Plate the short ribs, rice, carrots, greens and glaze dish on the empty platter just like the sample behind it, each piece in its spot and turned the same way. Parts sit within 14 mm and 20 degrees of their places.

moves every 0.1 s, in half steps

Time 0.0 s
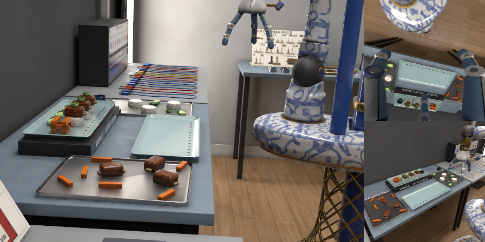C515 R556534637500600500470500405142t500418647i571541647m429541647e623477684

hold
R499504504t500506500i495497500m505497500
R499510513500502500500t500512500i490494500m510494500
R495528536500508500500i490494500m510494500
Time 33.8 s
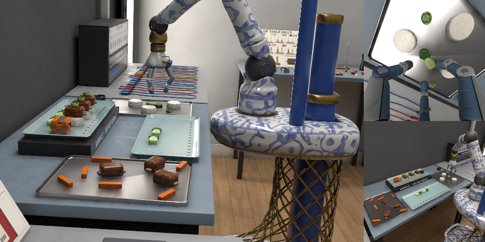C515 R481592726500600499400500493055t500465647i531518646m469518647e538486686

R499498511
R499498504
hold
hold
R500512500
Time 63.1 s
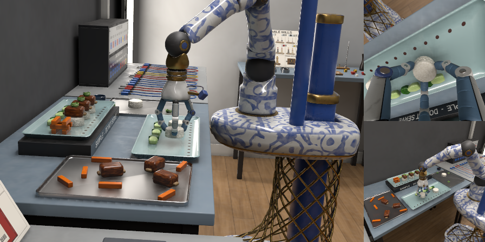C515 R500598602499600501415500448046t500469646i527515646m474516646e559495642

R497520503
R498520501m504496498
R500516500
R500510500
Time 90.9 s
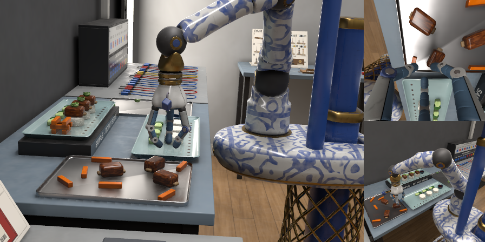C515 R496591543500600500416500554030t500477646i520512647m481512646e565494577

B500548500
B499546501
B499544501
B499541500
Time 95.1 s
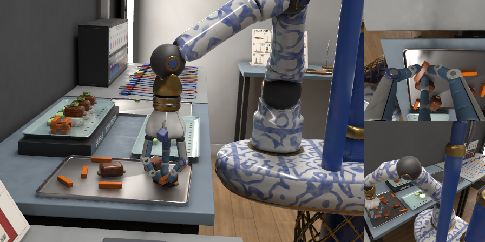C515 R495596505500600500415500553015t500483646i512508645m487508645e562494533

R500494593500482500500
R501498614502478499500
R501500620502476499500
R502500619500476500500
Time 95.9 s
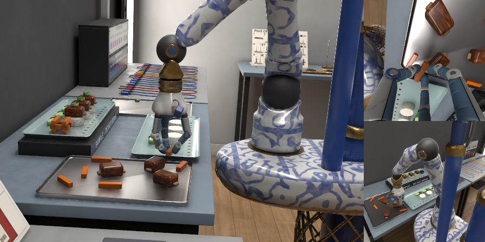C515 R496595551500600499403500523015t500483646i512507645m487509645e560481559

R501500620502478499500
R500504612502478501500
R498512596502480501500
R499516568502486499500
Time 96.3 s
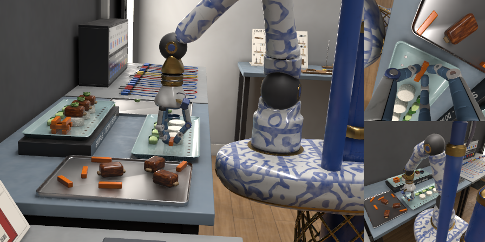C515 R497596574500600499400500508015t500483646i512507645m487508645e558479569

R499518542502492499500t500506497i500496499m499496499
R499514519
R500508506
hold
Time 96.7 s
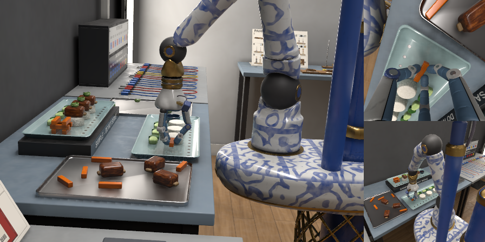C515 R497599580500600500400500504015t500483646i512507645m487508645e555480568

hold
hold
R498506501
R496516501500502500500
R496520501
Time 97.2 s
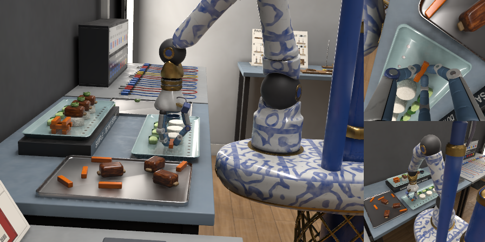C515 R497601580500600500400500505015t500483646i512507645m487508645e553480567

R498520501
R500516500
R500512500
hold
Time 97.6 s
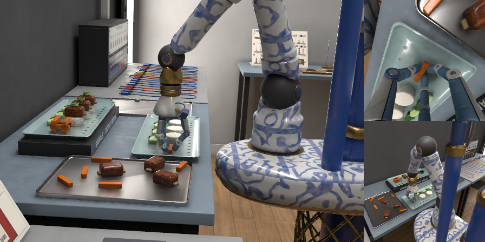C515 R496605580500600500400500505015t500483646i512507645m487508645e550482565

hold
hold
Rt500505498i500497500m500497500
Rt500502499i500499500m500499500
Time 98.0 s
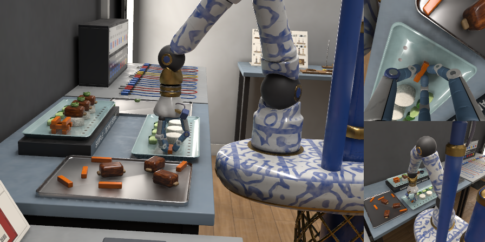C515 R497605580500600500400500505015t500483646i512507645m487508645e550482565

Rt500499500i501500500m499500500
Rt500498500i501500500m499500500
Rt500498500i502501500m498501500
Rt500498500i503501500m497501500
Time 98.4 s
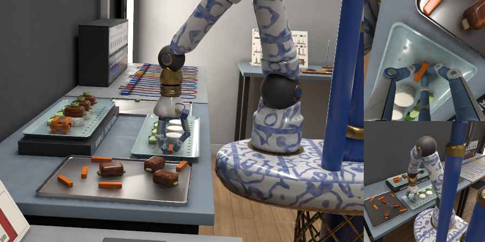C515 R497605580500600500400500505019t500480646i513509645m486509645e550482565

Rt500494500i507503500m493503500
Rt500489500i512506501m488506501
Rt500485500i516509501m484509501
Rt500482500i518510501m482510501
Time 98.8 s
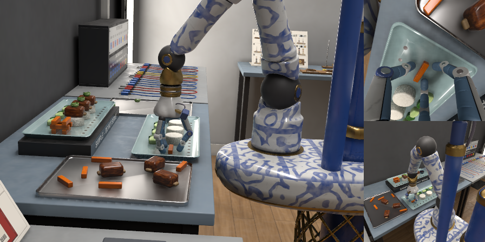C515 R497605580500600500400500505046t500468646i526515646m473516646e550482565

Rt500484500i516509500m484509500
Rt500489500m489506500
Ri506504500
hold
hold
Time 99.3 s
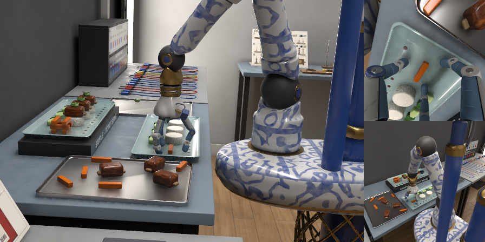C515 R497605580500600500400500505075t500454646i539523646m460523646e550482565

hold
R500496500
R500488500
R500476500
R495456495500498500500e531488517
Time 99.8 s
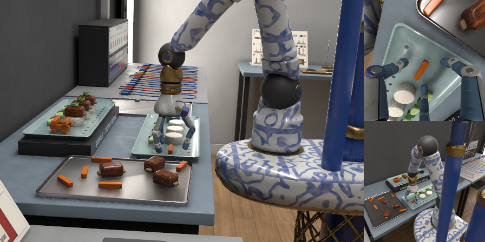C515 R497602580500600500400500505076t500454646i539523646m460523646e552481566

R482442488500492500500e534488518
R455450470500484500500e504502491
R428470453500476500500e468518459
R407486436500468500500e442532439
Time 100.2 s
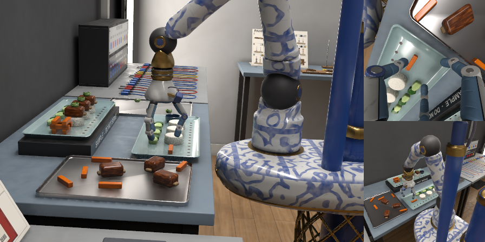C515 R488592575500600500400500495076t500454646i539523646m460523646e553481564

R394494429501464502500e432542437
R392498427499462502500e428548445
R391500425499462502500
R399500431499466502500
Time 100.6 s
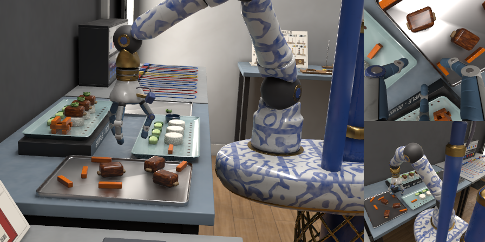C515 R466592560501600501405501468076t500454646i539523646m460523646e538491552

R414500442499470502500
R443500463499480502500
R470500481499490502500
R490500492
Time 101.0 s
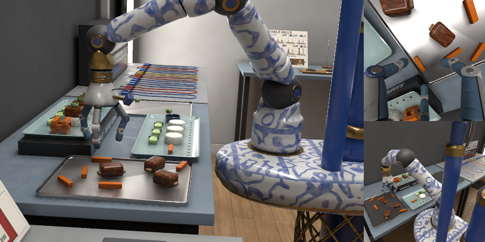C515 R453592551500600501411501454076t500454646i539523646m460523646e529498549

hold
hold
R500498500
R500500500
R500514500
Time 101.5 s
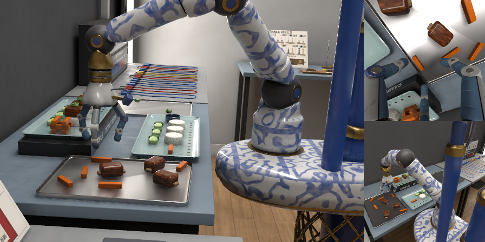C515 R452592551500600500411500454076t500454646i539523646m460523646e529498549

R500528500
R498538501
R500542500
R500542500498500501500
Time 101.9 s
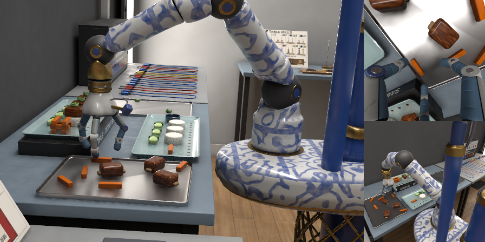C515 R452600551500600500411500454076t500454646i539523646m460523646e526501548

R500536500
R501528502
R500518500
R500508500
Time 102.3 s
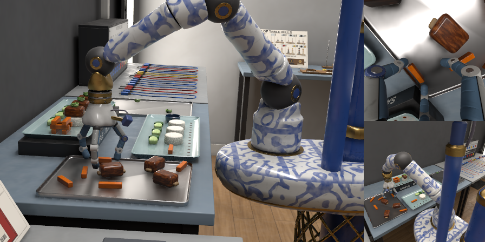C515 R452606551500600500411500454076t500454646i539523646m460523646e524503548

hold
R500500500
hold
Rt500503500i498498500m502499500
Rt500508500i493496500m507496500
Rt500501500i498499500m502499500
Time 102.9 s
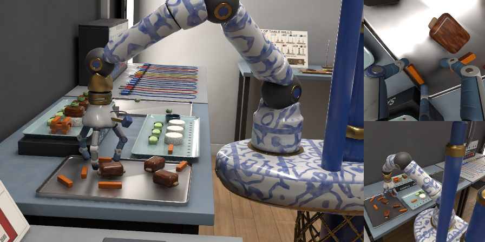C515 R452606551500600499411499454071t500457647i538522647m462522646e524503548

Rt500505499i494496499m507496499
Rt500503500i497498500m502499500
Rt500505500i496498500m504498500
Rt500501501i497498501m500500501
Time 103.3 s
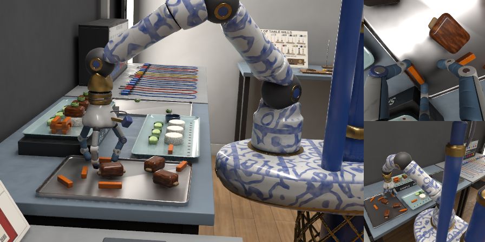C515 R452606551500600499411499454062t500461646i533519646m466520646e524503548

Rt500502500i497498500m504497500
Rt500505499i493496498m508495498
Rm509494498
R500498500t500508498i493496498m509493498
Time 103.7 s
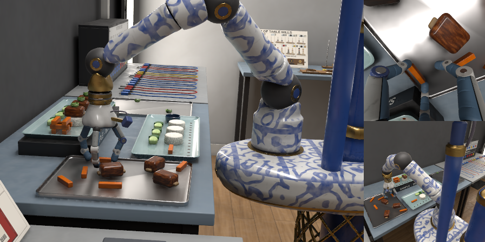C515 R452606551500600499411499454055t500462647i527516645m469520646e524503548

R500490500t500509498e504500493
R500480500
R502464501500498500500m506491498
R503452503500496500500t500507499
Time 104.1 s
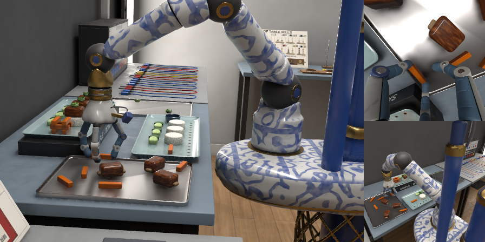C515 R452602551500600499411499454051t500463646i523513644m470521646e526502547

R511460510500488500500
R521478515500478500500
R539492529500460500500
R554498540500444500500m505490498
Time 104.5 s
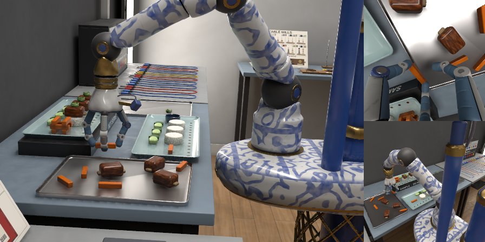C515 R457596554499600499420499439051t500463647i523513644m470520646e530496552

R564500545500434500500t500506498i501500500m504491498
R567500549502430499500i501501500
R567500549502430499500
R567500551502428499500t500507498i499500500m506491498
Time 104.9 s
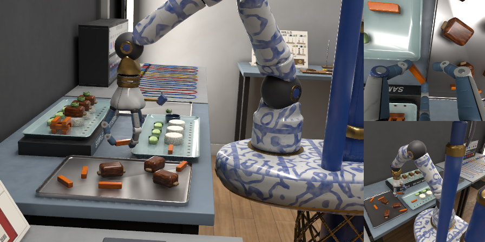C515 R470597564499600499459499409052t500462646i524514644m468520646e538487562

R567498551500428500500t500508499
R567498551499430498500
R567500549501430498500m506490498
R565502549502430499500
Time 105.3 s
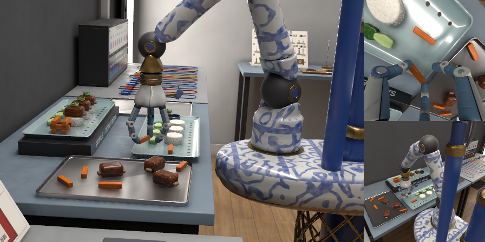C515 R485596574500600499509499400051t500463647i523513644m468520646e548481572

R558504540502438499500
R547508535502450499500t500507498i501500500m506491498
R528512521499468498500t500506498m505492498
R515514510499484498500i502501500
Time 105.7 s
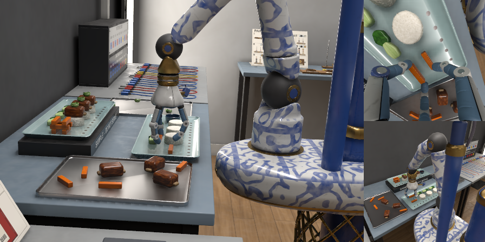C515 R495598582500600500544499410052t500462647i523513644m468519647e554479578

R505510505i501500500m506492498
Rt500508499i499500500m507491498
hold
hold
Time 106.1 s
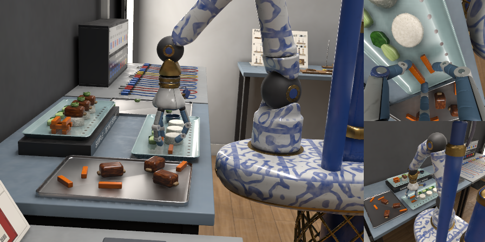C515 R496599582501600500547499412052t500463647i523514644m468519647e553479578

R499508498
R501518498
R501522498t500506498i502501500m506492498
R500522500t500505499i502501501m505493499e483506484
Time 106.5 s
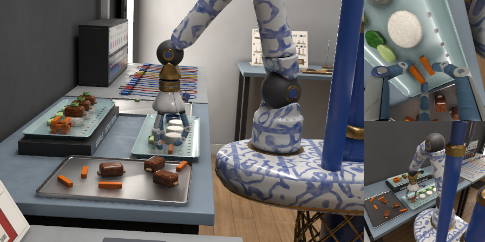C515 R496602582501600500546499411052t500463647i523513644m468519647e551480577

R500516500i503501501m504493499
R499512498t500507498i501500500m506492498
R500506500i498499499m508491497
hold
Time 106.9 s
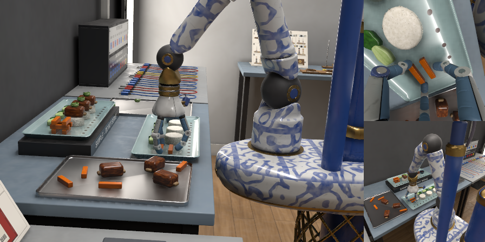C515 R496605582501600500546500411052t500463646i524514644m468519647e549480575

hold
R500500500t500504499i500500501m504495499
Rt500500501i501501500m500500501
Rt500499500i502501500m499500500
R500498500t500498500i503501500m498501500
R500486500t500498499i504502500
R500474500t500497500m497501500
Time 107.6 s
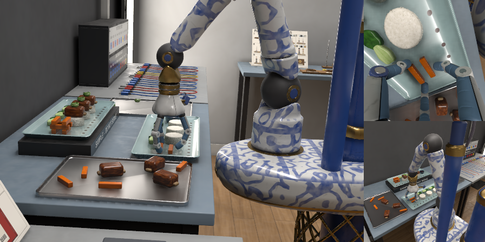C515 R496603582501600500546500411058t500460646i526515645m466521647e550480575

R500468500t500495500i510506501m495502500
R500470500t500496500i510506502m496501500
R500482500t500498500i509505502m498501500
Ri505503501
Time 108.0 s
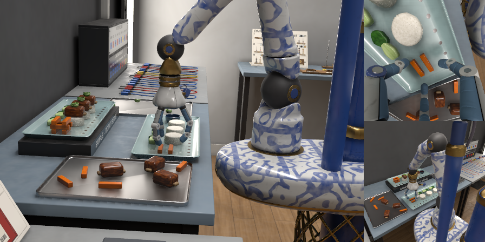C515 R496598582501600500546500411070t500456646i536521646m462522647e554479578

hold
hold
R498488494500502500500t500505500i495497500m505497500
R493478483500504500500t500511500i490494500m510494500
R481472458500508500500t500512500i490494500m511494500
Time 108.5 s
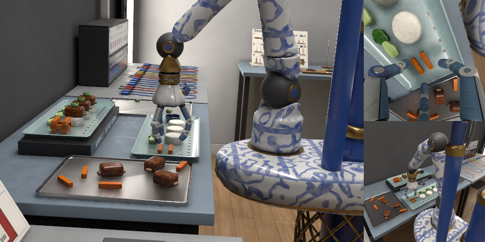C515 R495596580501600500545500411063t500460647i534519647m466520647e556478578

R467474430500512500500t500512500i490494500m511493500
R457482406500518500500t500501500i498499500m502498500
R453492390500520500500t500505499i493496498m506496498
R451500385500520500500t500504500i497498500m504498500
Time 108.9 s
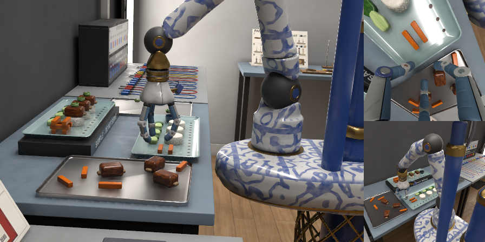C515 R486592562501600500534500406044t500469646i526515646m474515647e551480571

R449500383498520501500i496498500
R449500383498522501500t500501501i501501501m500500501e461532430
R449500383499522502500t500503499i496498499m505497498
R448500381499522502500t500501500i499499500m501499500
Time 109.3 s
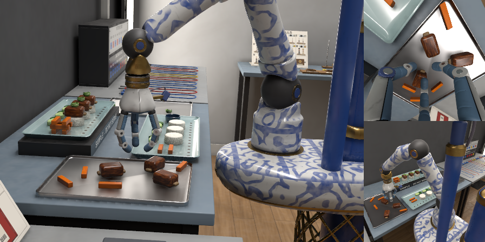C515 R476592538501600501520501402036t500473647i523513646m478513647e543487557

R447500386498520501500t500503499i497498499m504498499
R453500401498518501500t500506499i494496498m507496498
R461500415499516502500t500500501i500500501m499501500
R475498443499510502500i502501501
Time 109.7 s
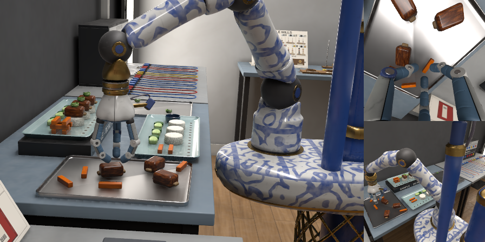C515 R466592516500600501506501400025t500478646i518510645m483510645e535496545

R486498471t500497501
R493498489498502501500
hold
hold
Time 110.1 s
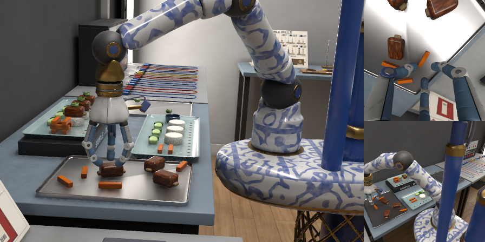C515 R464592512500600500504500400033t500475647i522512646m479512646e533499543

hold
R502514501
R504530501
R502540499501498502500e498510486
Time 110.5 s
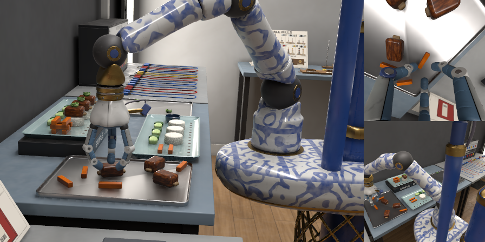C515 R464595512500600500504500400034t500475647i522512646m479513646e533499543

R502540499e496512486
R502540499e493514489
R501536502e492512492
R501526502e492510494
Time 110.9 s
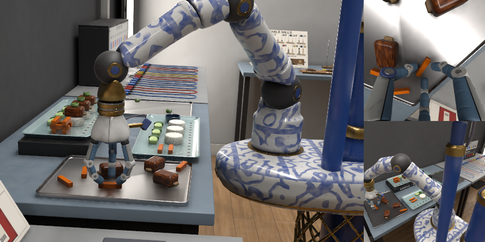C515 R464604512500600500505500400034t500475647i522512646m479513646e531502540

R500518500e495506495
R500510500e497504497
hold
hold
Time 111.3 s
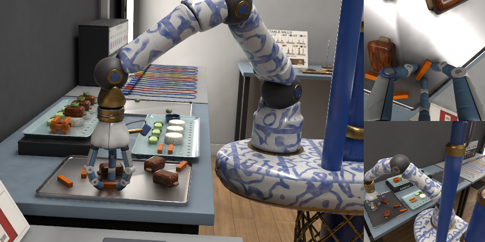C515 R465606512499600500505500400034t500475647i522512646m479513646e531503540

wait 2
Rt500503500i498499500m501499501
Rt500506500i496498500m506496501
Rm504498500
Rt500506500i496498500m505497500
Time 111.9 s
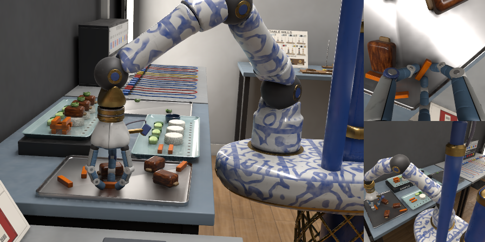C515 R464606512499600500505500400025t500481647i519511647m482510647e531503540

Ri496498500m504498500
Ri496498500
Rt500503498i497498498m503498498
Rt500506497i494496497m506496496
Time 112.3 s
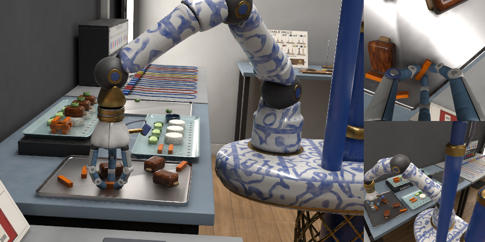C515 R464606512499600500505500400019t500483647i515509646m485509647e531503540

R500498500i495497497
R500490500t500507498i496496498m505496498
R501478504m502496499
R506460515i499496499
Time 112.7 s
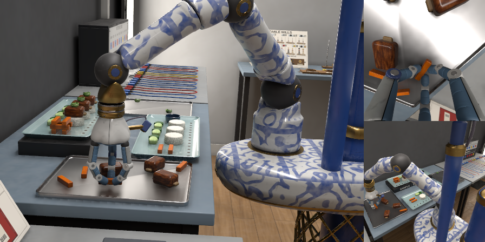C515 R465603513499600500505500400015t500484647i513509645m488509645e531502540

R513448532t500506497m501495499
R524456560499502498500
R535474586499504498500
R542490605500504500500
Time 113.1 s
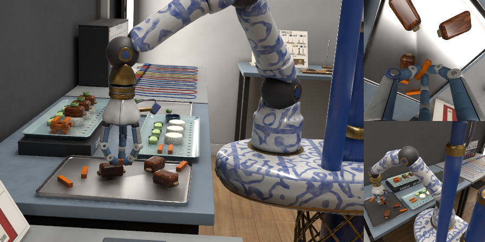C515 R470596527499600500503500400015t500483647i513509645m488508645e537493548

R546498612500504500500i500495499m500495499
R547502614502504499500e537464552
R547502614501504498500e536468550
R549500615501504498500
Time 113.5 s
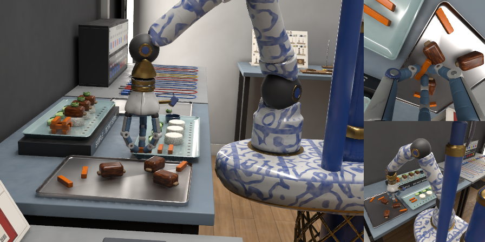C515 R481596550499600499500499400015t500483647i513508645m488508645e545485561

R547500616502504499500
R547500616502504499500
R547500614502504499500t500507497i501496500m499495499
R541500601501504498500
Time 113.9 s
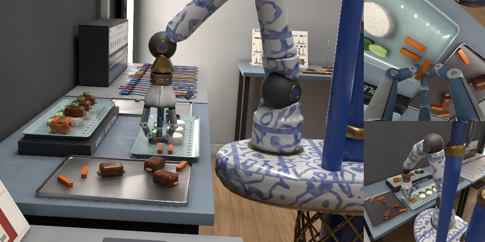C515 R491596574499600499497499400015t500483647i513508645m488508645e553480573

R533502584
R521504555502502499500
R510504530
R505504511
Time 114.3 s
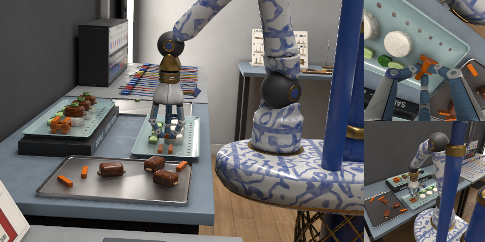C515 R495596584499600500496500400015t500483647i513508645m488508645e556478578

R501502504
hold
hold
R498508499
R498516499
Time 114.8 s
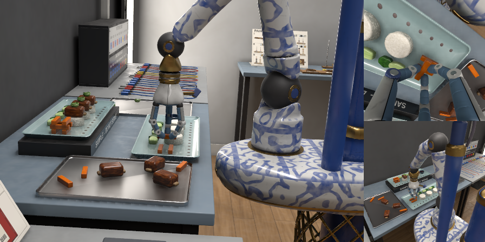C515 R495597585499600500496500400015t500483647i513508645m488508645e555479578

R498520499
R500518500
R500516500
R500512500
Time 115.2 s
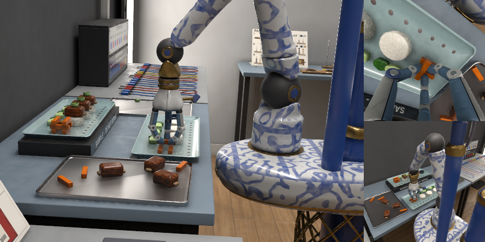C515 R495601584500600500496500400015t500483647i513508645m488508645e551480576

hold
R500502500
hold
hold
